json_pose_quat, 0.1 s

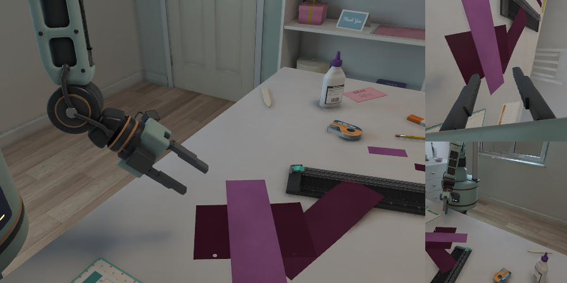R 521 168 124, 70 26 -66, 62 23 75, 52. Camera 728 -284 511, -30 79 -53, 94 34 -3
{"arm": {"position": [0.521, 0.168, 0.124], "rotation": [0.235, 0.520, 0.748, 0.340], "gripper": 0.052}}

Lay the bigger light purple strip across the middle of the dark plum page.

{"arm": {"position": [0.518, 0.167, 0.131], "rotation": [0.231, 0.521, 0.750, 0.336], "gripper": 0.080}}
